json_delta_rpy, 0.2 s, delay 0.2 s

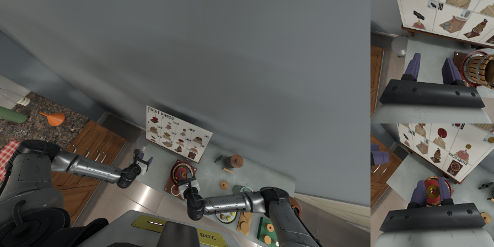R 200 13 302, 65 40 -64, 53 -85 0, 28. L 242 259 241, 63 -13 -77, -21 -98 0, 50. Base. Head 11 69. Camera 215 11 1023, 36 7 -93, 19 -98 0

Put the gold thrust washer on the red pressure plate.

{"right": {"position": {"x": 0.4, "y": 1.7, "z": -3.0}, "grip": 0.00}}
